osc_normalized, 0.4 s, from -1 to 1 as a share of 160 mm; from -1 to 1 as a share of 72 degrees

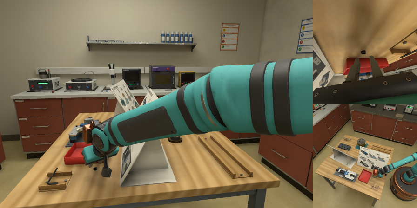R 617 385 884, 60 33 -73, -49 87 0, 27. Base. Camera -50 259 1262, 96 -15 -23, -16 -99 0

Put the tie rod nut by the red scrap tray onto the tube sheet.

[0.008, 0.006, -0.065, 0.000, 0.000, 0.000, 0.51, 0.000, 0.000, 0.000]
